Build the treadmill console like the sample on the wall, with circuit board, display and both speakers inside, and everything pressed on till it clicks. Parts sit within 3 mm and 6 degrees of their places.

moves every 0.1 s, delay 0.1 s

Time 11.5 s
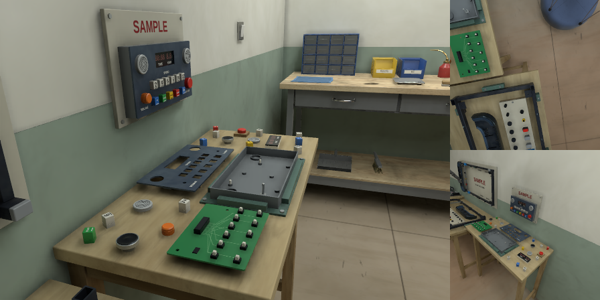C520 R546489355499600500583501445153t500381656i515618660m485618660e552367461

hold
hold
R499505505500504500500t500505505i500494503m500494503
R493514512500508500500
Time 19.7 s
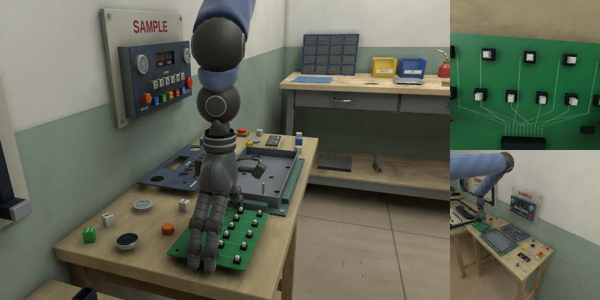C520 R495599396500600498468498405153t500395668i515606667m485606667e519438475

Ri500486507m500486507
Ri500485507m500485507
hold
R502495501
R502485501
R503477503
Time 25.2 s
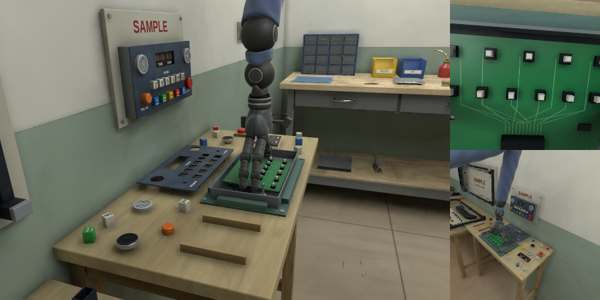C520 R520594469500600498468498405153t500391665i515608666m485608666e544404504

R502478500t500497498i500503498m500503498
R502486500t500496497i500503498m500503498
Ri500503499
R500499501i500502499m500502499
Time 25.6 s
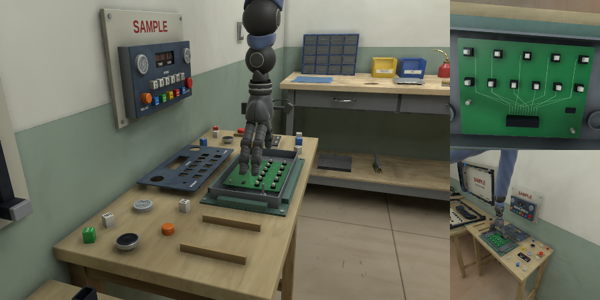C520 R520586469500600498468498405153t500388662i515611664m485611664e547398503

Rt500499499
hold
hold
R504489503t500507506i500492506m500492506
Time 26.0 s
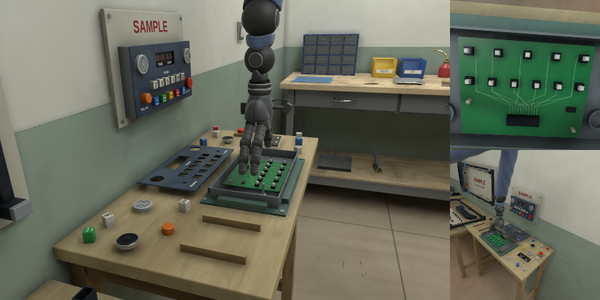C520 R520587469500600498468498405153t500387661i515612663m485612663e547398503

R508480508t500510508i500488508m500488508e509482496
R518475522t500510508i500489508
R529477536t500511507i500488508m500487508
R535481545t500510507i500489507m500490507
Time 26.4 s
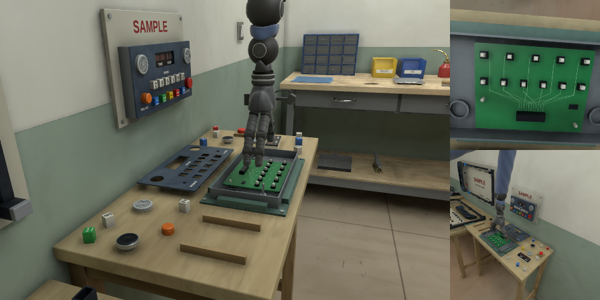C520 R525578476500600498467498405153t500396669i515602671m485602671e555386503

R537485549t500510506i500489506m500491506
R538487550501500500500t500509505i500489504m500490504
R538487550t500509502i500489502m500488502
R538487550t500507501i500488501m500490501e516487505
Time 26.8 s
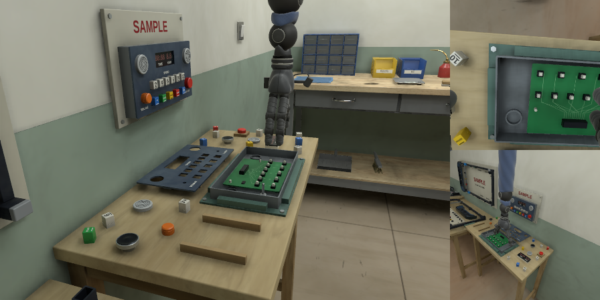C520 R542572498499600499468499405153t500408676i515589678m485590678e566377506

R538487550t500505500i500488500m500488500
R536488546t500506500i500495500m500490500
R533489543501501500500t500510500i500496500m500495500
R526491534t500510500i500497500m500497500
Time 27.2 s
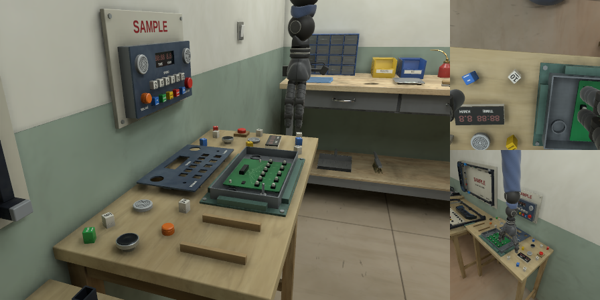C520 R556567517499600499468499405139t500415677i515576678m485577678e572372508

R518494521t500502502i500495501m500496501
R509496510501500499500t500499500i500498500m500499500
Rt500502500
Rt500508501i500495501m500495501
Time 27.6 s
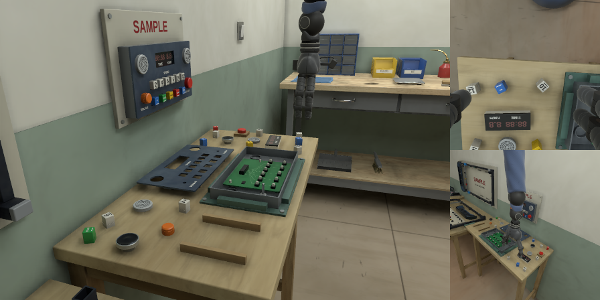C520 R564565528499600500467499406129t500421678i515573679m485573679e577370509

Rt500502499i500501499m500500499
Rt500505500i500496500m500495500
Rt500498498i500503499m500503499
Rt500499499
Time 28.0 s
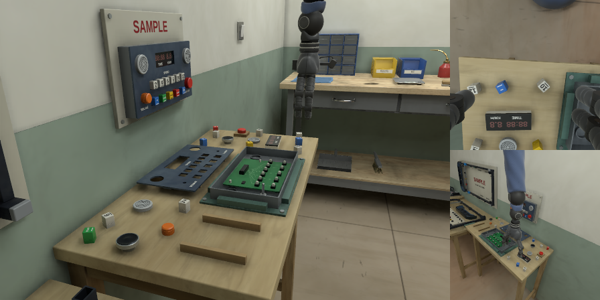C520 R564565528500600500467500406121t500428677i515571678m485570678e576370509

R500500499
Rt500499500
hold
R501498500
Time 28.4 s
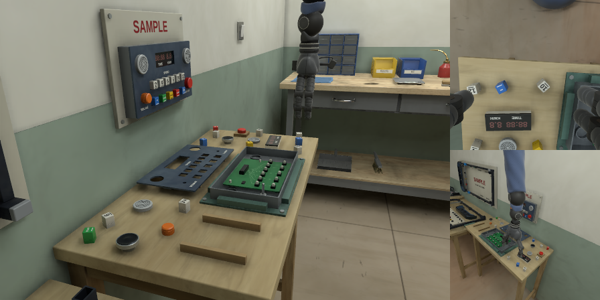C520 R564565528500600500467500406126t500425677i515573678m485573678e576370509

hold
R498500501
R492504505500499500500
R484510512500498500500
R475515518500497500500
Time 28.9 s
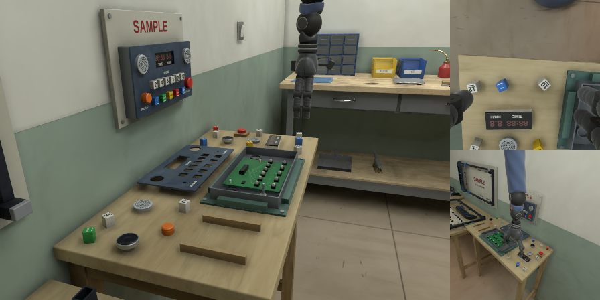C520 R562566529500600500468500405126t500425677i515573678m485573678e575372510

R468520522500497500500
R465525524500497501500
R468529522501497501500
R475532518501497501500
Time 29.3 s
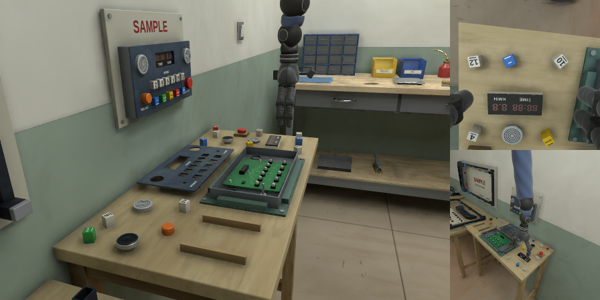C520 R547577540500600499472499404126t500425677i515573678m485573678e566386516

R485530511
R494523505
R499513501
hold
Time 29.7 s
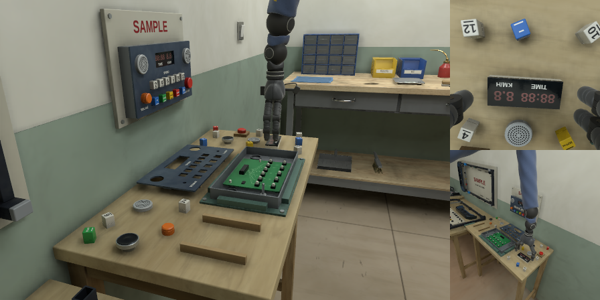C520 R541589545500600500474500403126t500425677i515573678m485573678e560397519

R501499499
hold
R500499499
hold
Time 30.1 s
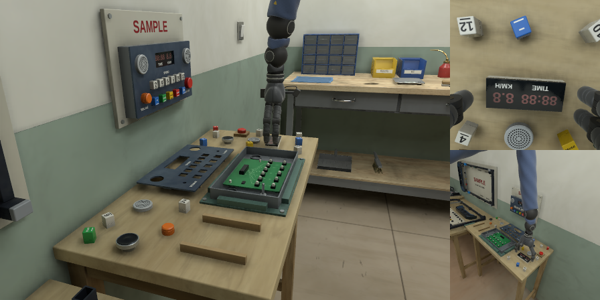C520 R541590544499600500474500403126t500425677i515573678m485573678e560397519

hold
hold
hold
R500505499
R500511499
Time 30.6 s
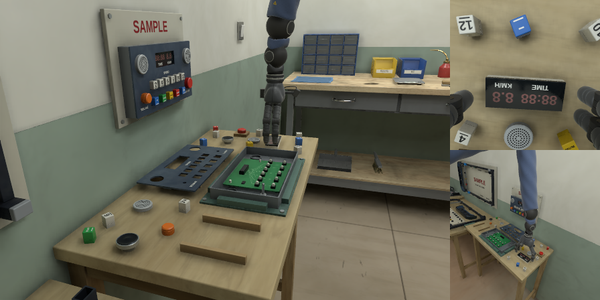C520 R541590544499600500474500403126t500425677i515573678m485573678e559398519

R501513499
R501510500
R501505500
hold
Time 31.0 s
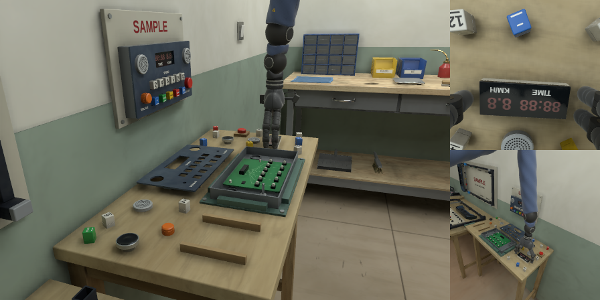C520 R540596544500600500474500403126t500425677i515573678m485573678e557402520

hold
hold
hold
R500499500
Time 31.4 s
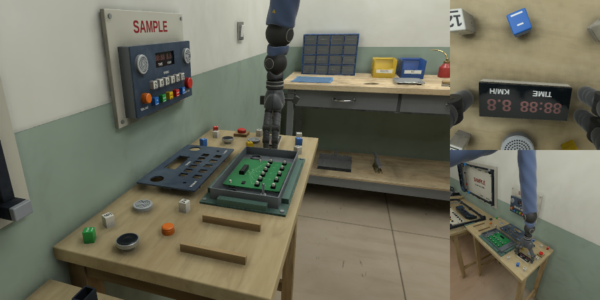C520 R541596544499600500474500403126t500425677i515573678m485573678e557402520

hold
hold
R501498500
hold
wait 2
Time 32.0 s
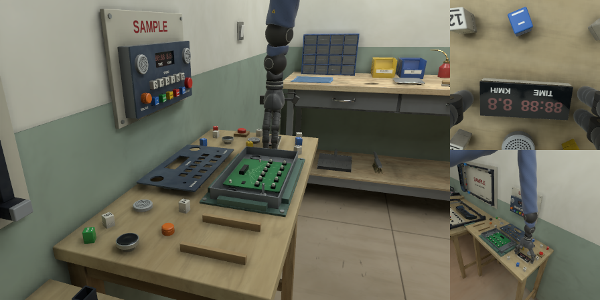C520 R540596545499600500474500403126t500425677i515573678m485573678e557402520

Rt500509500i500492500m500491500
Rt500513500i500488500m500487500
Ri500488500m500487500
Rt500507500i500495500m500494500
Rt500499501i500496501m500495501
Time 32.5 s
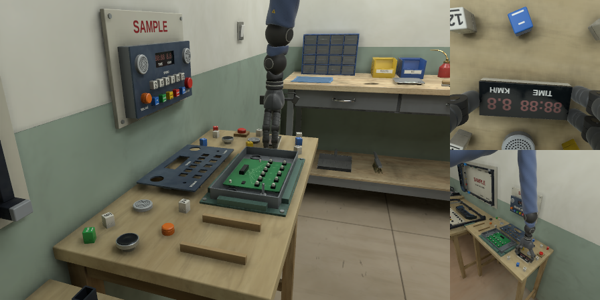C520 R540596545499600500474500403107t500434677i515564678m485564678e557402520

Rt500514502i500486501m500485501
Rt500529500i500475500m500474500
Rt500535498i500473499m500473499
Rt500538495i500470497m500469497
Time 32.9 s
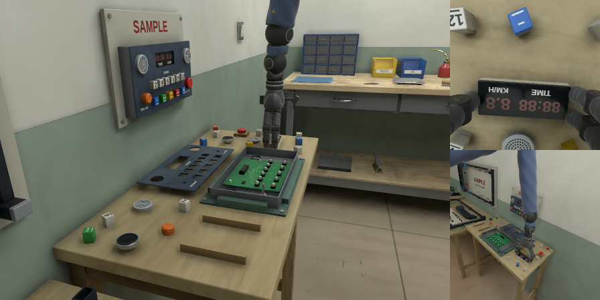C520 R540596545500600500474500403103t500435677i515561679m485561678e557402520

Rt500538495
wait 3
Rt500536496m500470497
Rt500535497i500472498
R502499499m500472497
Rt500534498i500474498m500473498
Rt500532498i500475498m500474498
hold
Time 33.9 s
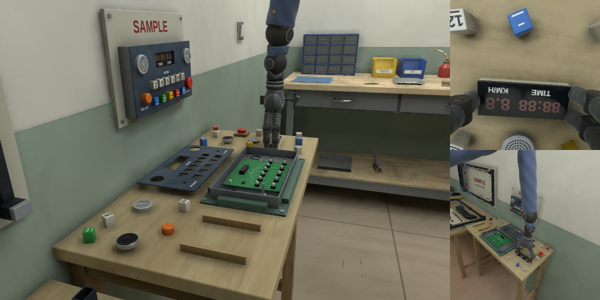C520 R541596545500600500475500403104t500435677i515561678m485560678e557402520

Rt500531498i500476498m500475498
R501497499
R500490498
R499481495t500530499i500477499
R494473483500501500500m500476499
R487470468t500529499
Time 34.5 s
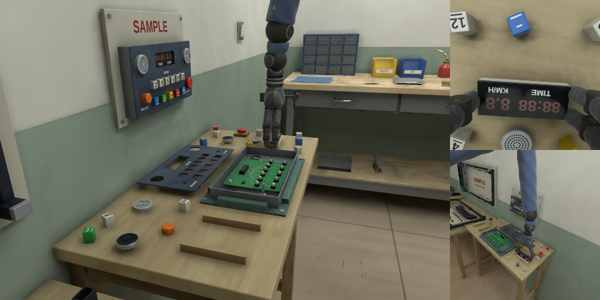C520 R540591543499600500474500403104t500434677i515561678m485560678e560395518

R482479456500501499500
R479490448500501499500t500531499
R477496445500502500500
R477498444
